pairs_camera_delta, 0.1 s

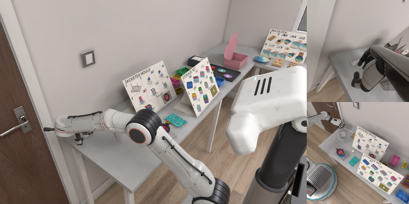R -394 204 1195, 0 74 68, 10 -67 73, 13, tips 24 42 154, 25 92 156, 9 61 105, -14 57 94, -30 55 85. Base. Camera 879, 1 -83 -56

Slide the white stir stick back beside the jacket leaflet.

position x=-9 y=+16 z=-19 rotation rx=+1.0 ry=+8.1 rz=+4.3 grip=+1 thumb thumb_x=+0 thumb_y=+0 thumb_z=+0 index index_x=+0 index_y=-1 index_z=+0 middle middle_x=+0 middle_y=+0 middle_z=+0 ring ring_x=+0 ring_y=+0 ring_z=-1 little little_x=+0 little_y=+0 little_z=+0 | base forward=+0 left=+0 turn_left=+0.0
